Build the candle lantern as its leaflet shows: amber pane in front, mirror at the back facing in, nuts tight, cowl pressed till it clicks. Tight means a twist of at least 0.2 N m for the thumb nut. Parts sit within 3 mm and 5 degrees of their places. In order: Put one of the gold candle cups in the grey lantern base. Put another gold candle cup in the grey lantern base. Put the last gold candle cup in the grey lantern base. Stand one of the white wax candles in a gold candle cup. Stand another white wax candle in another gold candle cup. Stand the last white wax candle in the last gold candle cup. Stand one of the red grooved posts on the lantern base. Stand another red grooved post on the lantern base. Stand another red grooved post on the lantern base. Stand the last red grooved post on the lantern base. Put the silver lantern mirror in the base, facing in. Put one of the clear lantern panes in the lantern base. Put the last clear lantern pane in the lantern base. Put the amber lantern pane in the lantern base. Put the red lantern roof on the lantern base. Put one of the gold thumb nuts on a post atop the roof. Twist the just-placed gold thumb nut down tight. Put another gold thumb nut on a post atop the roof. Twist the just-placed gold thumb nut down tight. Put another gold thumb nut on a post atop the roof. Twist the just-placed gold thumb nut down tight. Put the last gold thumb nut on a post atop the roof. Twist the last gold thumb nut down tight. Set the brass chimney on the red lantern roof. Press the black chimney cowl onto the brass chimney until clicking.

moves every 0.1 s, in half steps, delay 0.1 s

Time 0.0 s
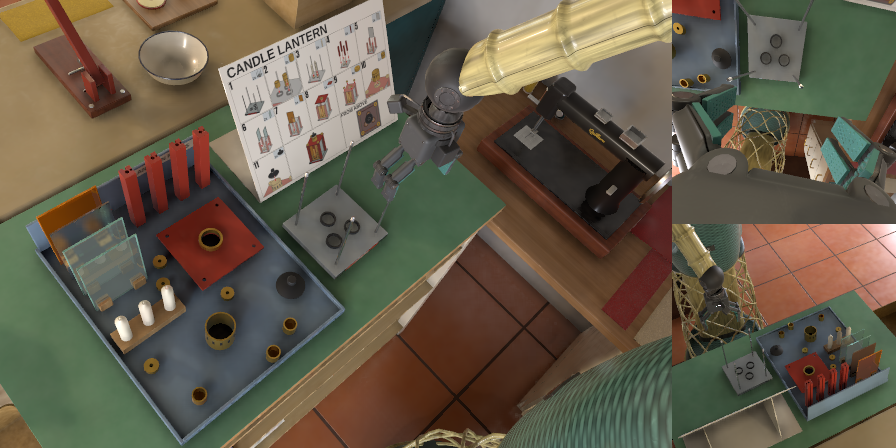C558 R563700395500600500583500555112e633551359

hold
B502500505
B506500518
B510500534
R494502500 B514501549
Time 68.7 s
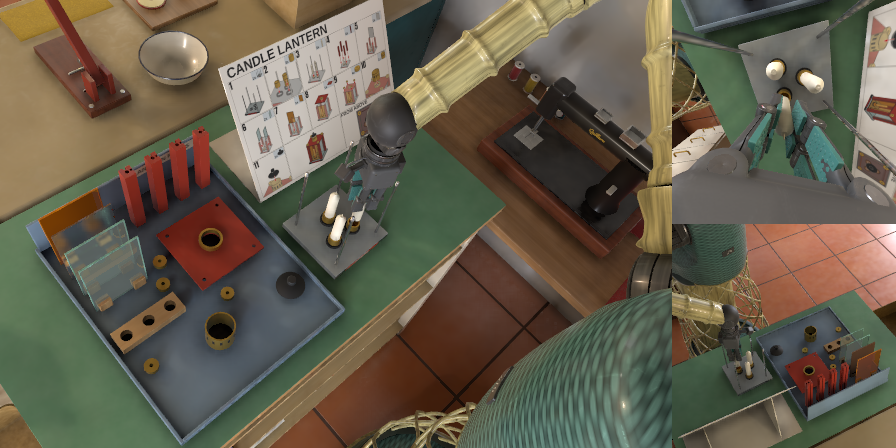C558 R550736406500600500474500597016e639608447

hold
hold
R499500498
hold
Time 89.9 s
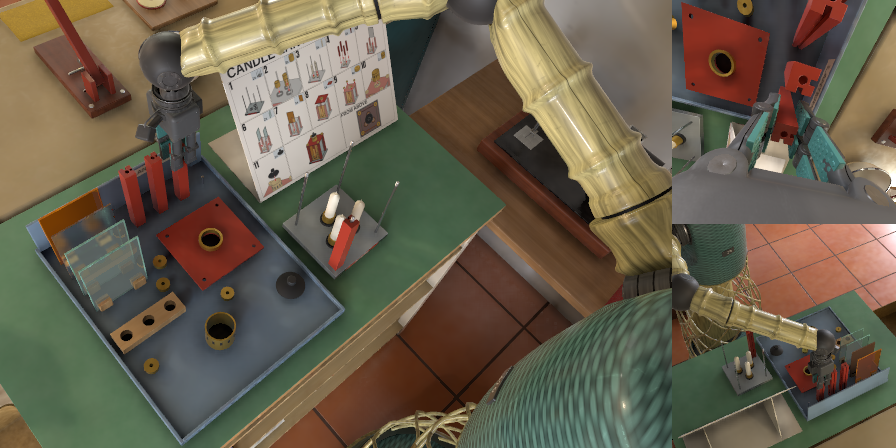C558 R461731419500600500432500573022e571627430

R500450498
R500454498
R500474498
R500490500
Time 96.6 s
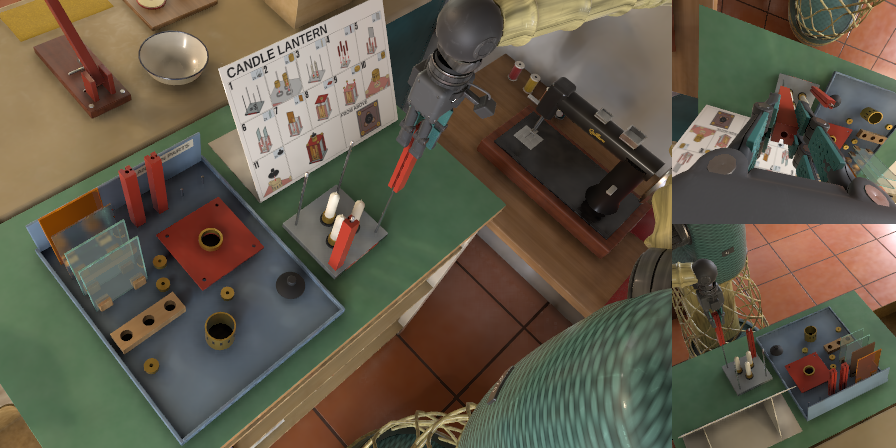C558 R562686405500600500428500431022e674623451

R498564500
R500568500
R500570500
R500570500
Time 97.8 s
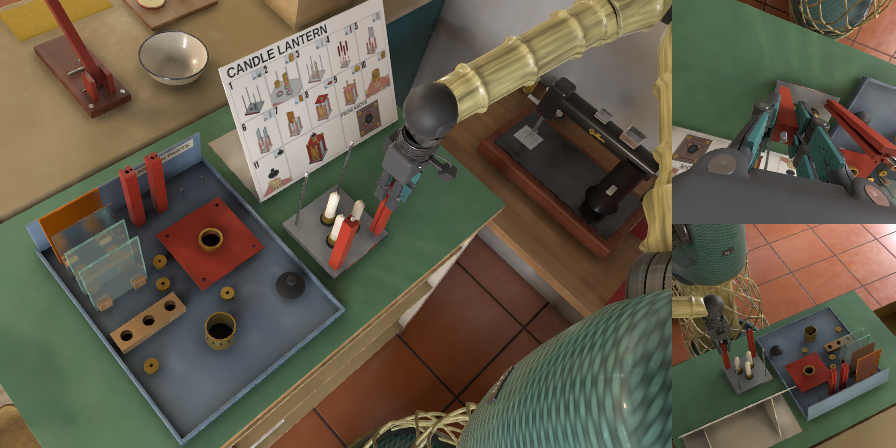C558 R563727405500600500428500431022e666633455

hold
hold
R498500500
hold
hold
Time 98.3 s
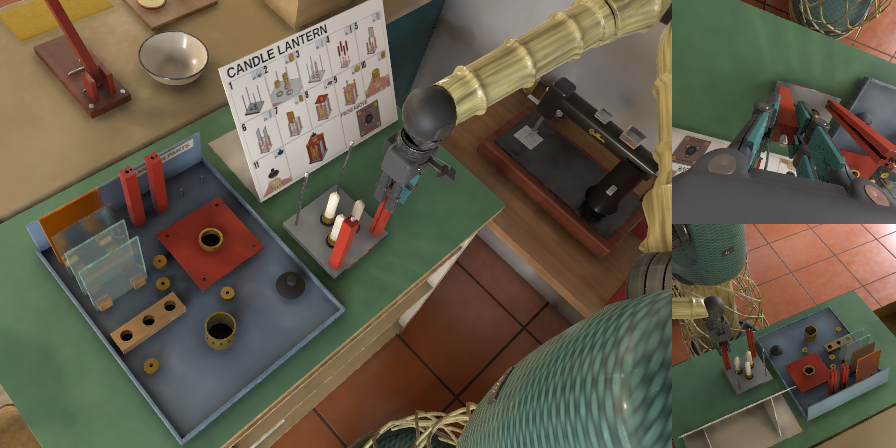C558 R563728405500600500428499431022e665634455

hold
R498498500
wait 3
R498500500500500500511
hold
hold
R500498498
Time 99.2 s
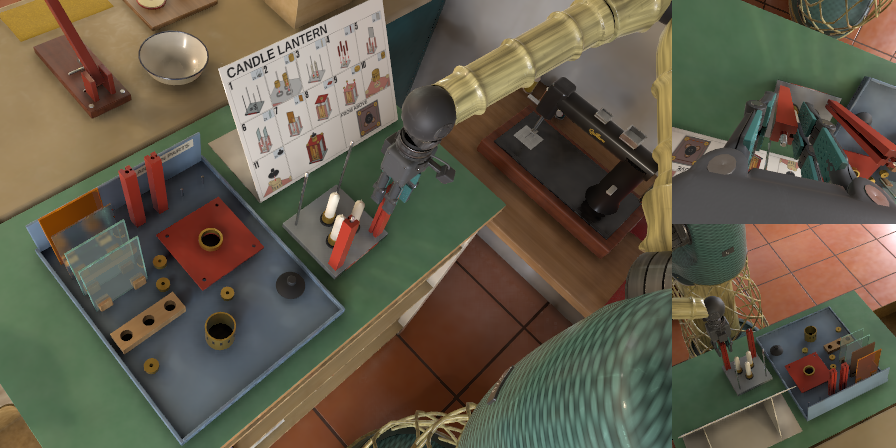C558 R562728405500600500428499431033e665634455

R500492498
R500472498
R498448500
R490422500
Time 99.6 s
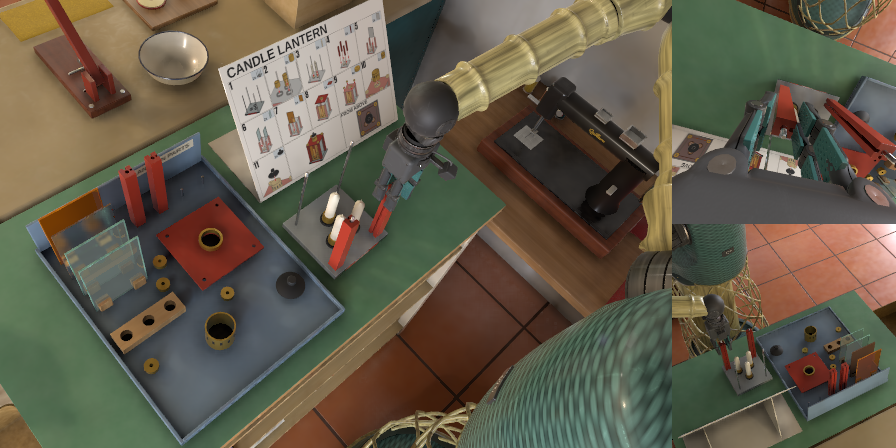C558 R562724405500600499428499431033e666633455

R475412500e492462490
R444428501e456460495
R417454504e420458497
R400478506e400462498
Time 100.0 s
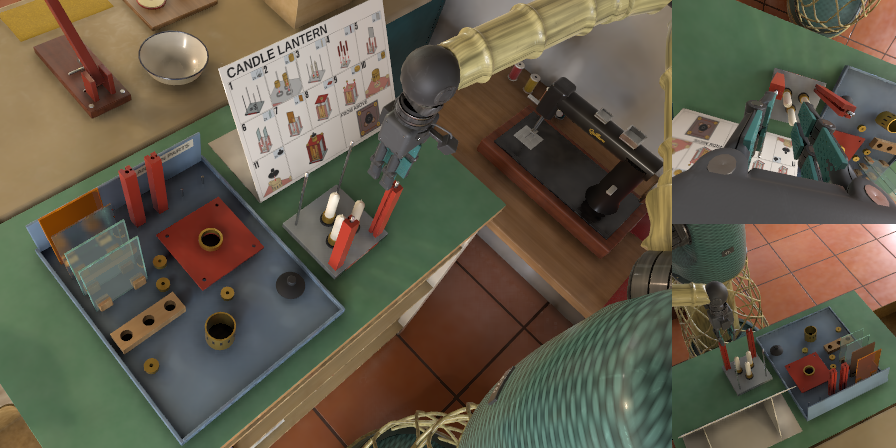C558 R554708405499600500428499431033e664625453

R396494505e398472497
R396500503e397478493
R396500505502502500500e399486491
R396500505
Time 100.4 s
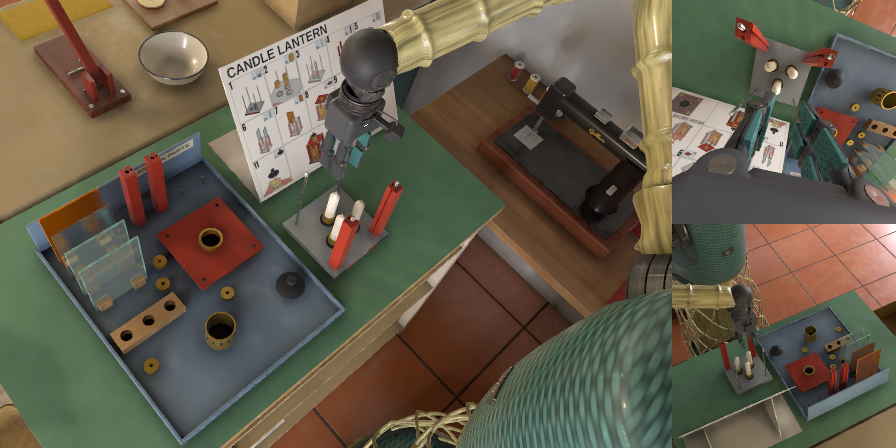C558 R528706406501600500427500431033e635617451

R396502505
R396500505
R395500507501500502497e410504482
R395500507e412510480
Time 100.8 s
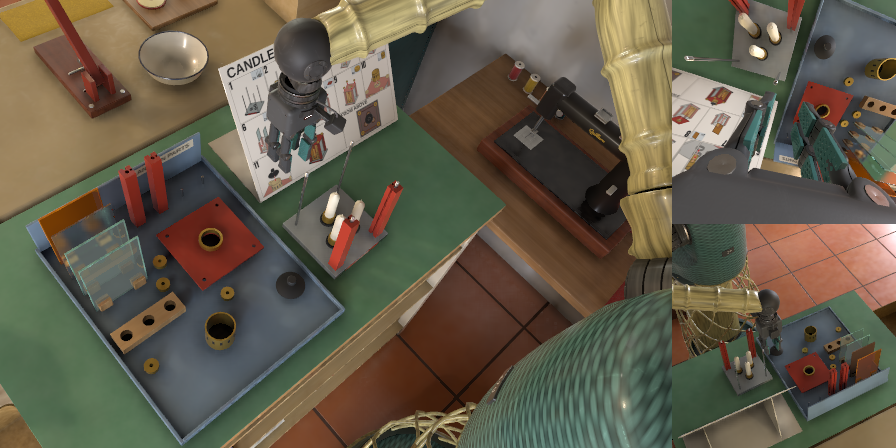C558 R508706407501600500427501431033e619615448

R395502507e413510476
R396500505e414508472
R396500505e415512471
R396500505e415518469
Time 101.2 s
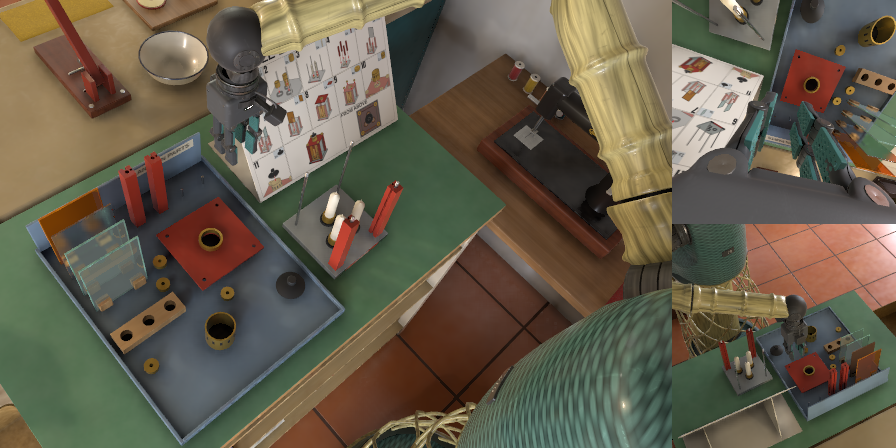C558 R482706408501600500427501431030e593618440

R395502507
R397502507
R402504506
R416516506e432534467
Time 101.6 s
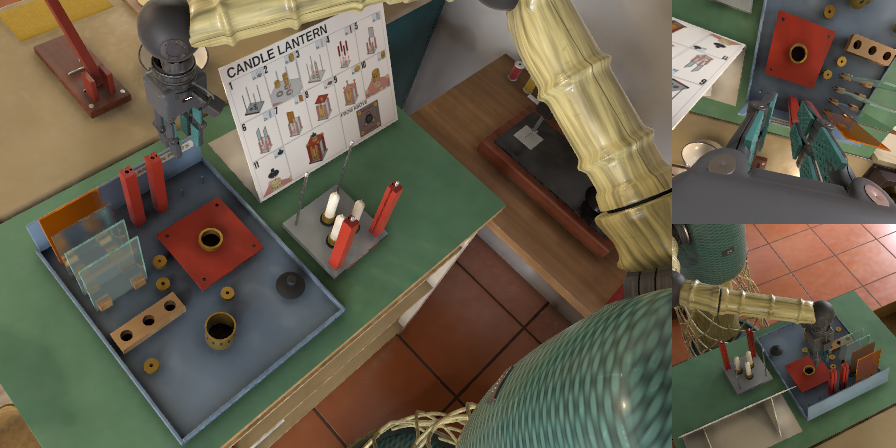C558 R462707409501600500427501431030e579621433

R439528505e448536477
R470530505
R491522502
R502510500
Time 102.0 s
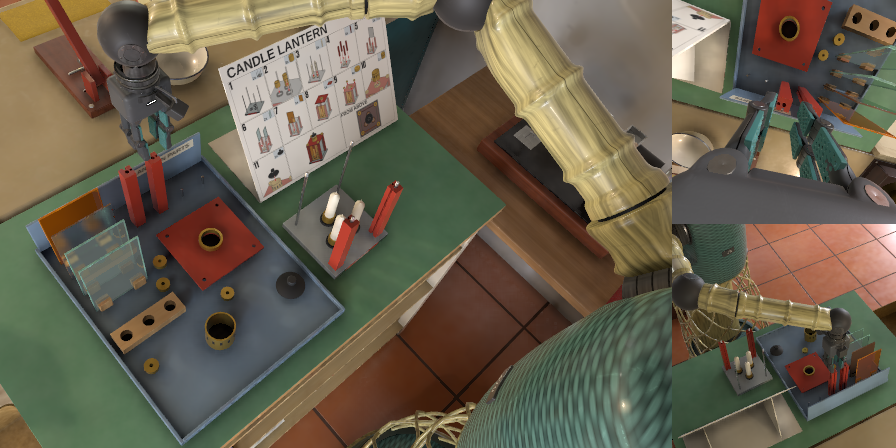C558 R451713410501600500427501431030e567628427

hold
hold
hold
R500500500
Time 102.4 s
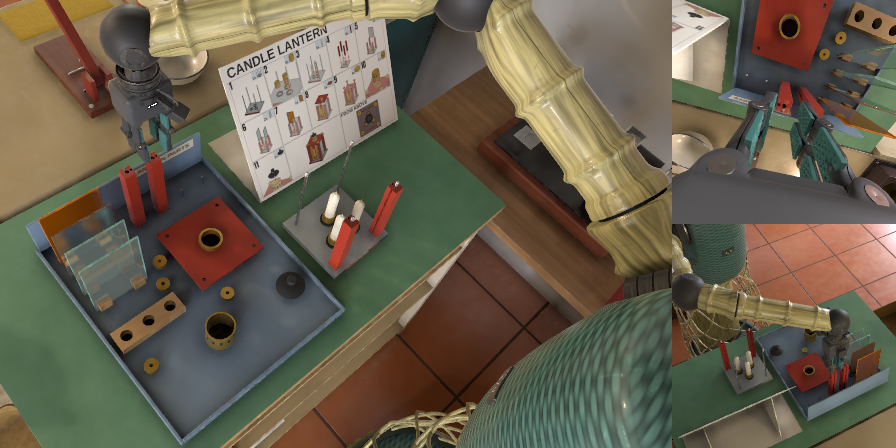C558 R451713410500600501427501431030e567628427

hold
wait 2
R500504500
R500522498
R500542498498502500500
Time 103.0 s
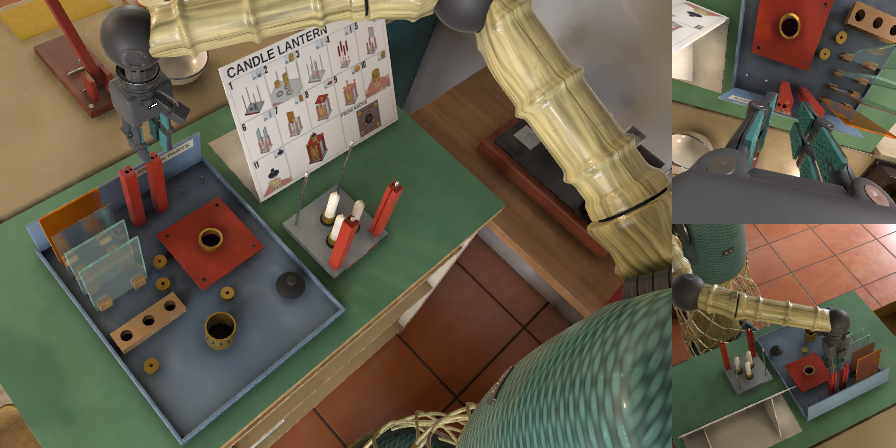C558 R451714410500600501427501431030e567628427

R500552500
R498552500500500500500e491528502
R498546500e495526503
R500542498e495524503
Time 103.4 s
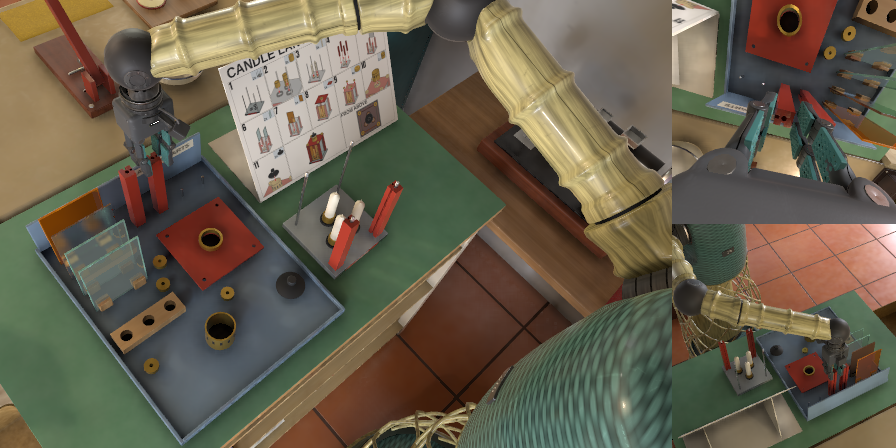C558 R451725410501600500427500432030e565633428

R500530500
R500518500
hold
hold
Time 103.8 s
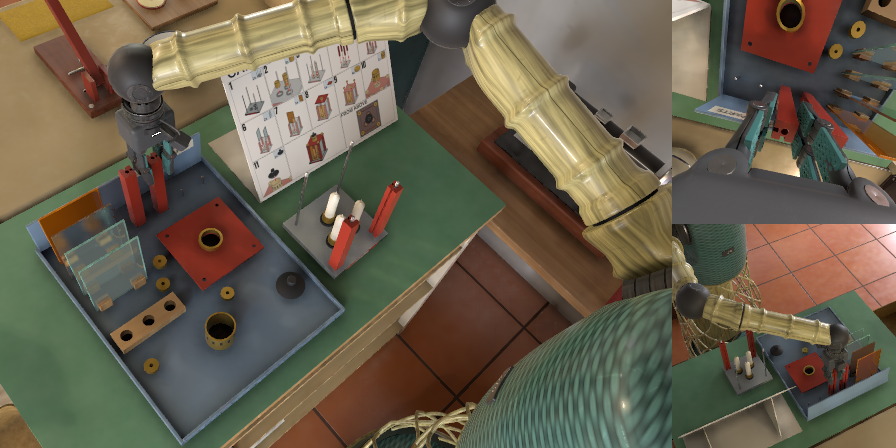C558 R451731410500600500427500432030e564637428

R500500498500500500483
hold
hold
hold
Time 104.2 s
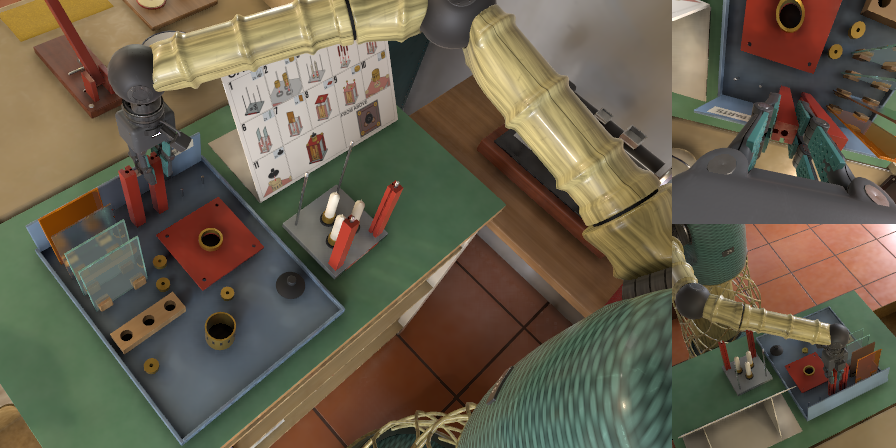C558 R451731410500600500427500432022e564637428

R500496500
R500478500
R500458498
R500450498
R500454498e506482500
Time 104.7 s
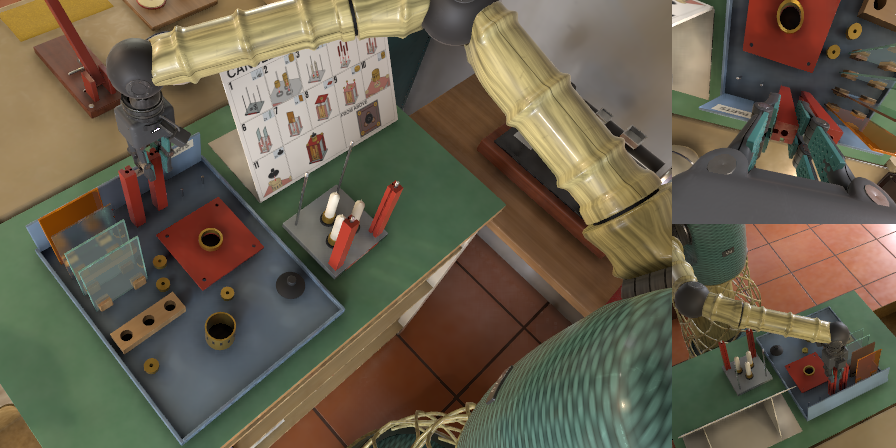C558 R451727410500600500427500432022e565635428

R500474500
hold
hold
hold
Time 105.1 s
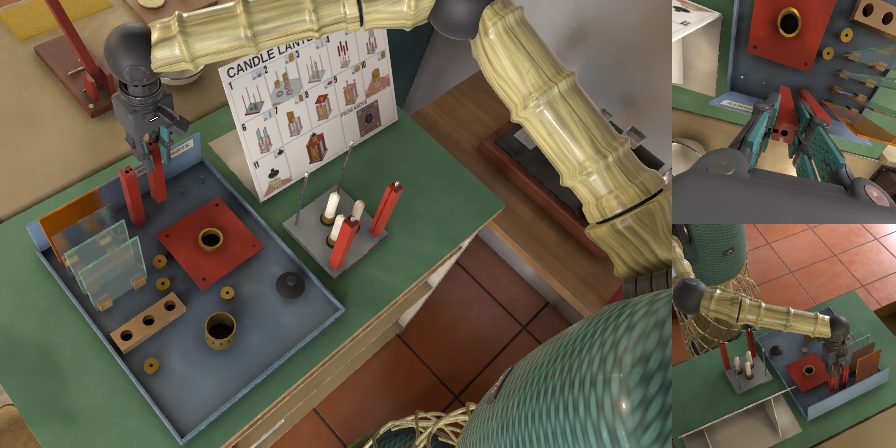C558 R451721410500600500427500432022e566632428

R504470499500504500500
R512444501500512500500
R530428503500528500500e535452509
R548432506500546500500e550450516
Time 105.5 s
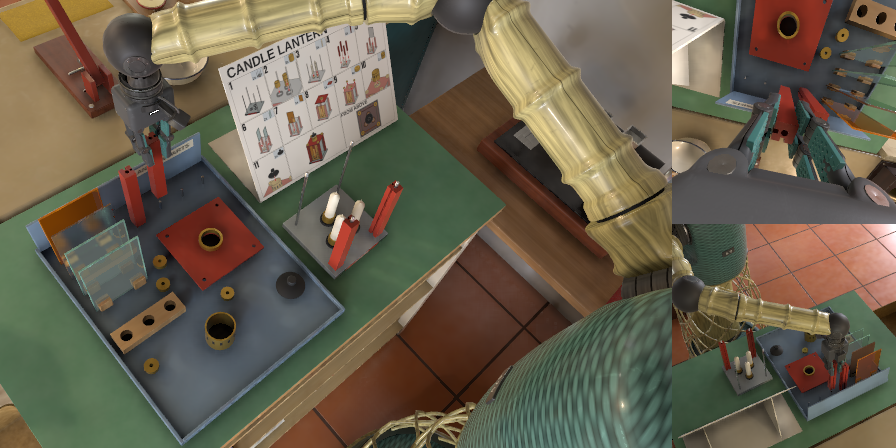C558 R452715410500600500424500435022e568628428

R558446508500556500500e553450517
R562462509500558500500e555456518
R560470509500560500500e554458515
R560474509499560498500e552462513
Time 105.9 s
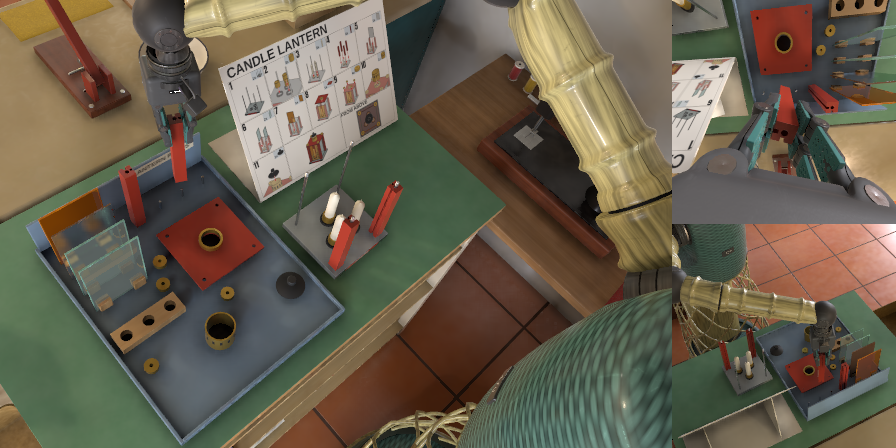C558 R465703412499600501403500475022e582615433

R562474509499560498500e553462511
R562476509500560500500e555462510
R560474509500560500500e556462508
R562474509498560500500e556462506
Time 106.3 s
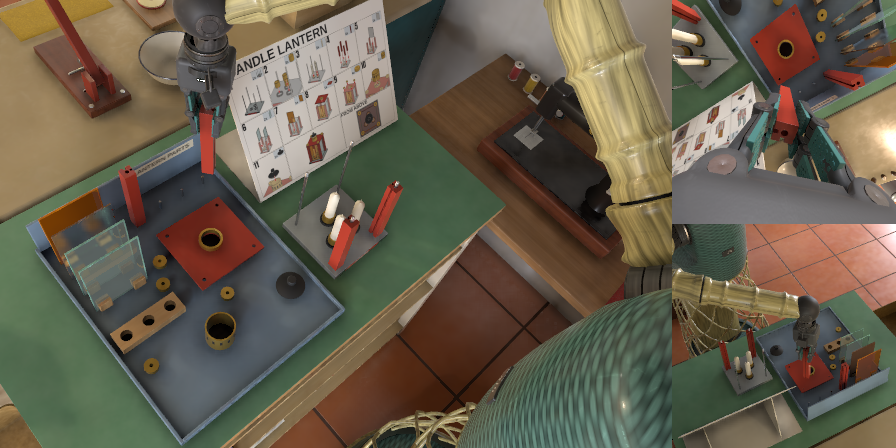C558 R477698414500600501401499515022e592609435

R560474509498560500500e555462503
R560474509500560498500e553464501
R560474509500560498500e554466499
R560474509500560500500
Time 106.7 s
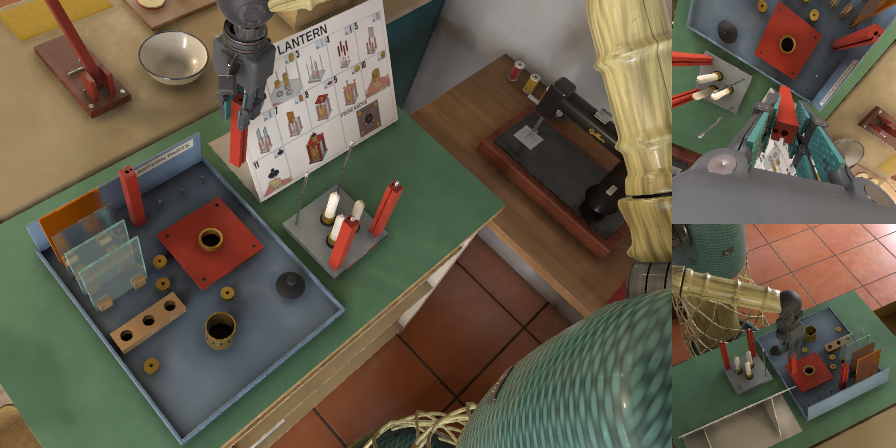C558 R492692417500600500422500563022e608599436

R560474509500558500500
R562474509500560500500
R562474509499560498500e557470494
R560474509499560498500e557474494
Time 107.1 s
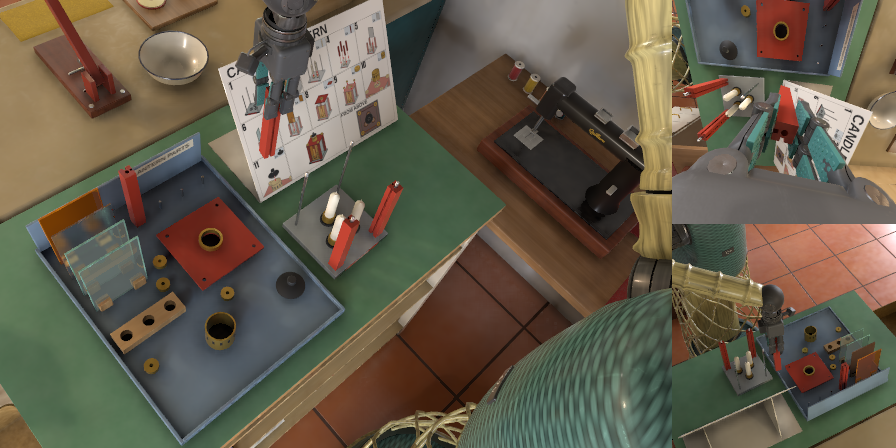C558 R504688419499600501453499588022e618592435

R559476511500558500500e556472489
R560474509500558500500e559470488
R560472507500560500500e557470485
R560474509500560500500e558470481
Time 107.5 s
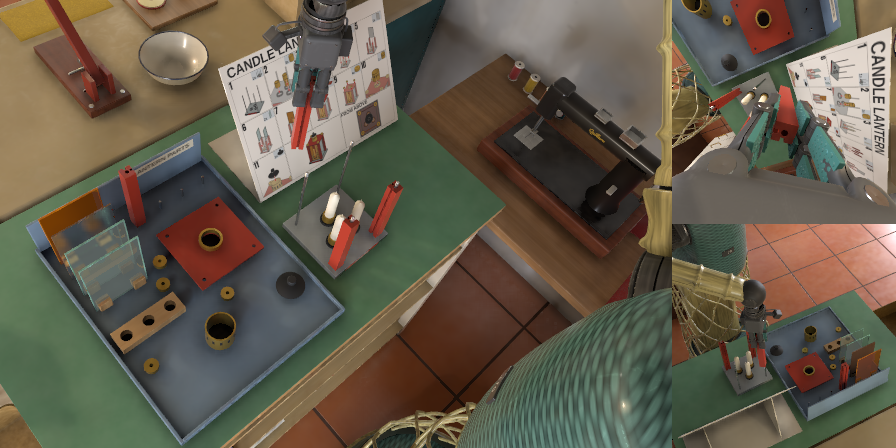C558 R517682422499600500497500600022e632586433

R560476509500560498500e557472479
R560474509500560498500e557474479
R559474511500560500500
R556478508500556500500
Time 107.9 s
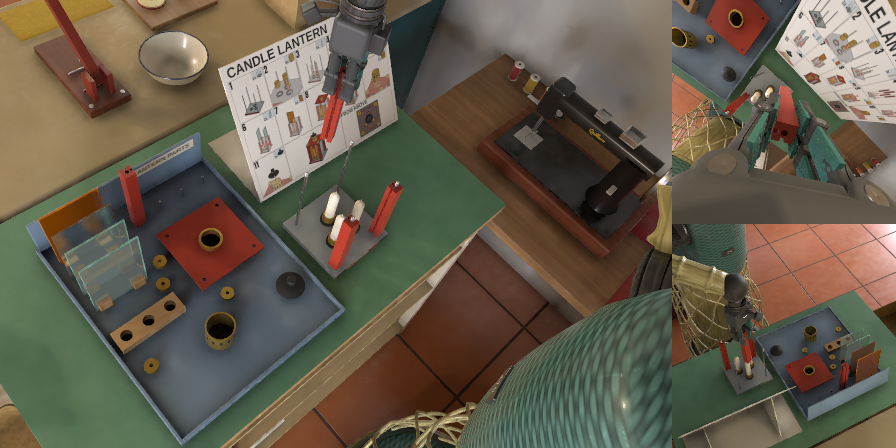C558 R531677424500600501543499590022e645580429

R544498505500544500500
R530518503499530498500
R514522503499516498500
R501516502e499506506
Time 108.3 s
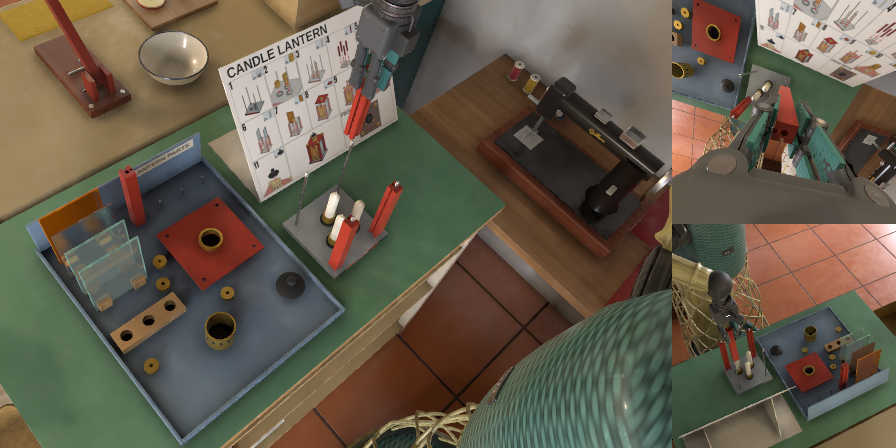C558 R541677426500600500571500571022e654576426

hold
hold
hold
hold
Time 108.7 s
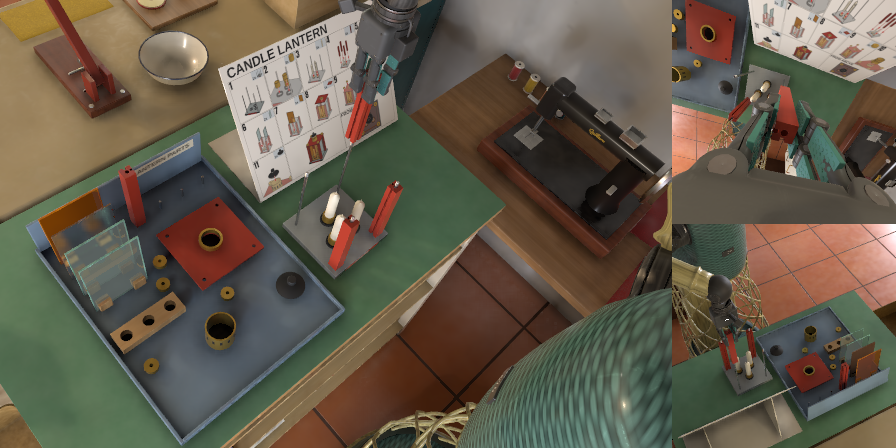C558 R541679426500600500572500569022e654577426

hold
R500498498
hold
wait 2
R500500500
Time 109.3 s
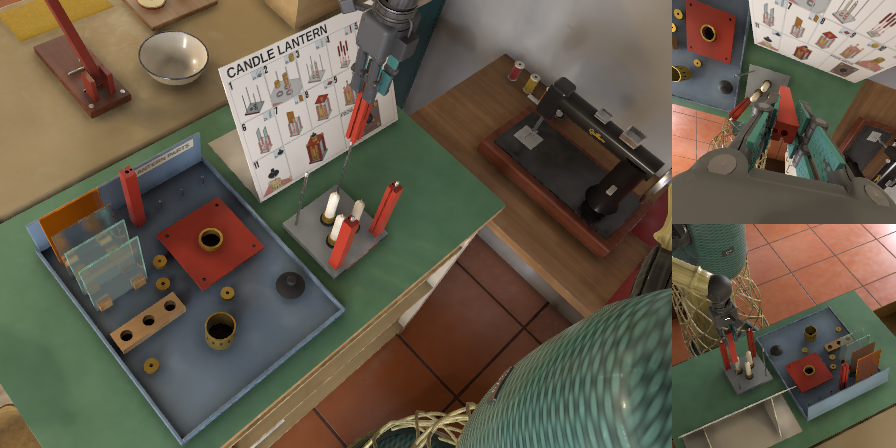C558 R542679426500600500572500569022e654577426

R500504500500498500500
R502506500500496500500
R500508500
R500508500
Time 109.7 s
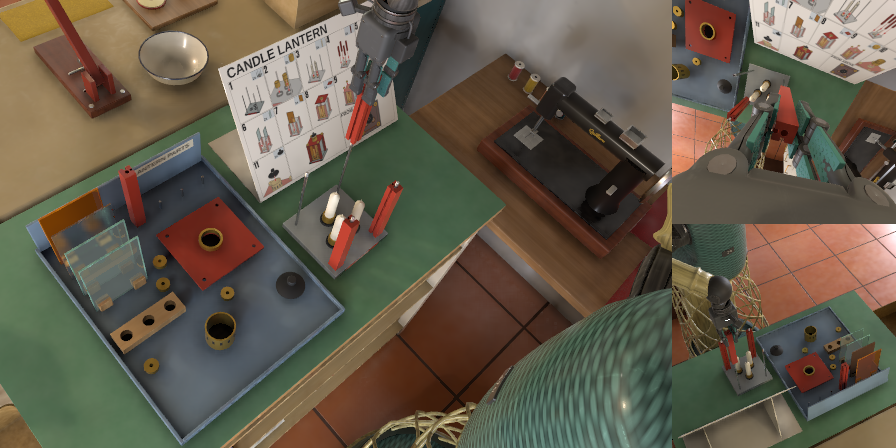C558 R542680426500600500571500571022e654578427

R500508498
R500506498
R498506500
R498508500
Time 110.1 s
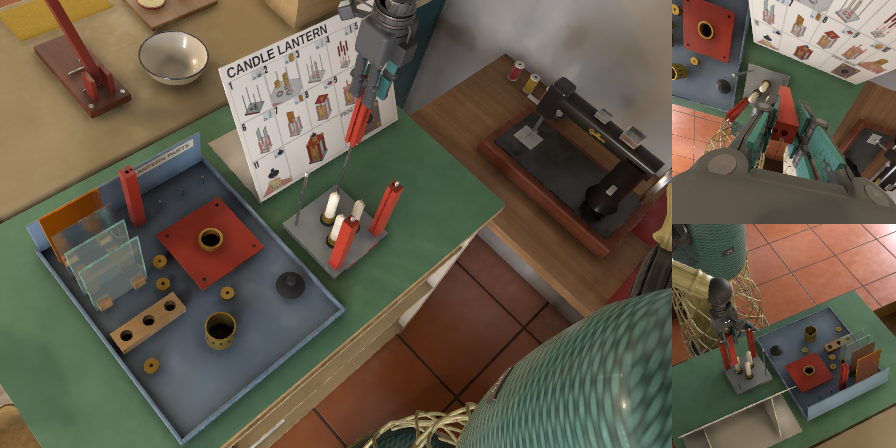C558 R542682426500600500571500571022e653578427

R500508500
R500506500
R500504498
hold
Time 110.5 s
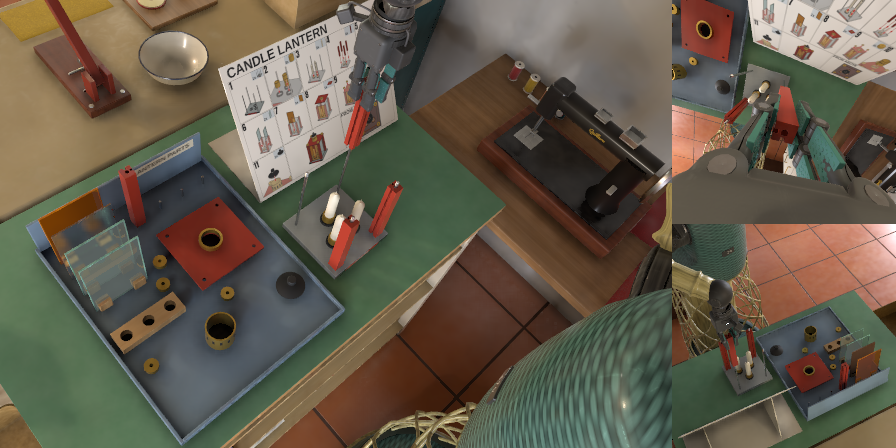C558 R542684426500600500571500571022e652578427

hold
hold
R500508500
R500530500
R498552500
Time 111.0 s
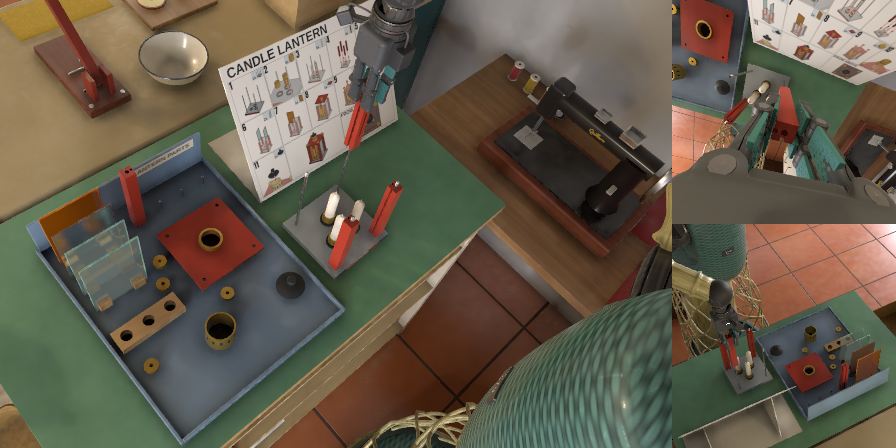C558 R542685426500600500571500571022e652578428

R498564500
R498568500
R499570498
R499570498
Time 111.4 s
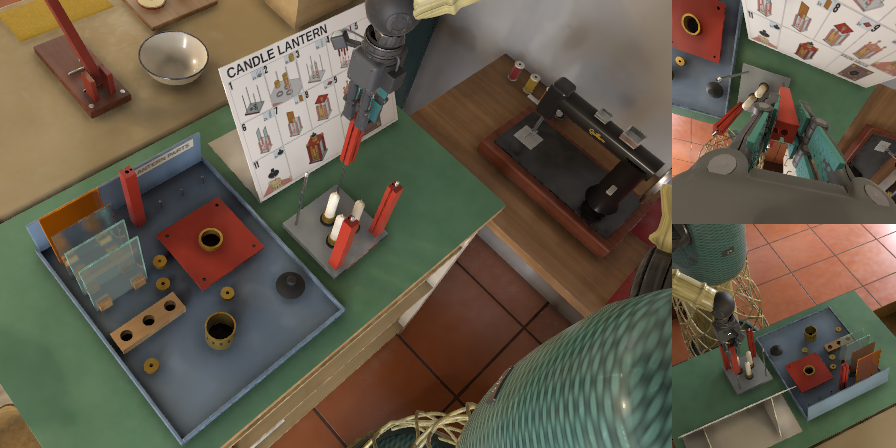C558 R542699426501600500571500571022e646581430

R500570500
R500568500
R498566501
R498562501
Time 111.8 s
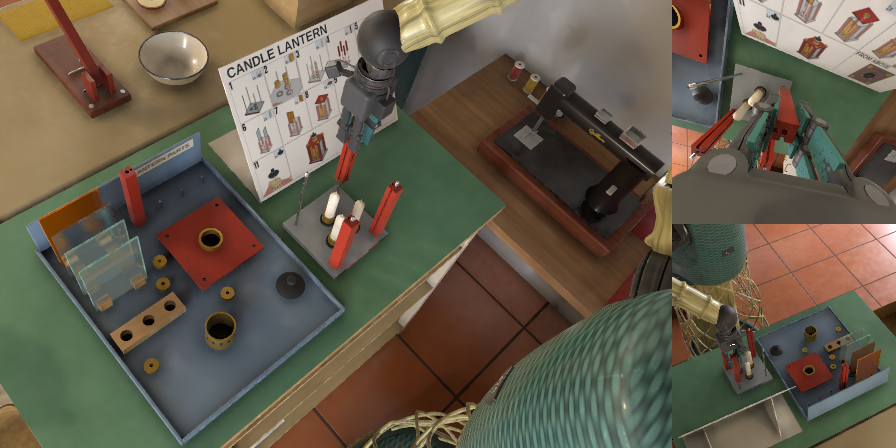C558 R542715426500600500571500571022e637584432

R498550501
R498536501
R498524501
R498514501
